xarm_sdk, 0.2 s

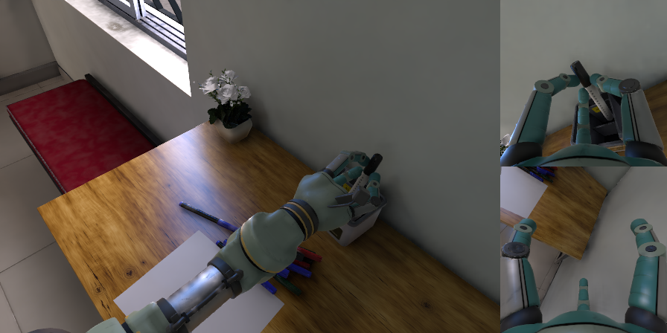R 512 47 207, 55 59 -59, 74 -67 2, 142, tips 0 -82 147, 71 41 147, -71 41 147. L 698 562 143, 72 70 -3, 69 -71 -14, 17, tips 0 20 146, 13 -8 145, -13 -7 145. Camera 513 149 569, -1 69 -72, 100 5 3
right.set_servo_cartesian([511.9, 47.2, 207.0, 177.9, -53.8, 49.5])
right.set_gripper_position(850)
right.move_thumb(0.0, -81.8, 146.7)
right.move_index(70.7, 40.8, 146.7)
right.move_middle(-70.7, 40.8, 146.7)
left.set_servo_cartesian([697.6, 561.7, 143.4, -103.6, -81.8, -32.4])
left.set_gripper_position(100)
left.move_thumb(0.0, 19.8, 145.6)
left.move_index(12.7, -7.5, 145.3)
left.move_middle(-12.5, -7.2, 144.5)

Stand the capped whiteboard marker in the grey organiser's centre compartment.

right.set_servo_cartesian([511.7, 47.4, 207.1, 177.8, -53.9, 49.6])
left.set_servo_cartesian([695.6, 561.3, 114.0, -100.8, -81.7, -35.1])
left.set_gripper_position(10)
left.move_thumb(0.0, 9.9, 141.1)
left.move_index(11.5, -1.2, 143.6)
left.move_middle(-13.0, -1.5, 143.2)
